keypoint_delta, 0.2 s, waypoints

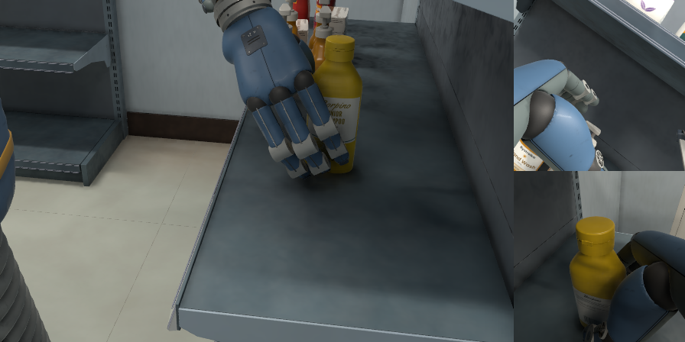R 119 411 803, 53 85 -1, -2 0 -100, 55, tips 27 36 198, 37 115 200, 7 117 199, -22 118 194. L -6 254 1118, 59 25 -77, -80 25 -54, 154, tips 26 17 196, 37 -167 199, 7 -168 200, -22 -169 194. Camera 1409, 1 50 86, 100 -3 0

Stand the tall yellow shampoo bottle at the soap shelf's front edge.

R500500500500500495500500505t500502500i500496500m500497500r500495500 L500500500500501500500500500
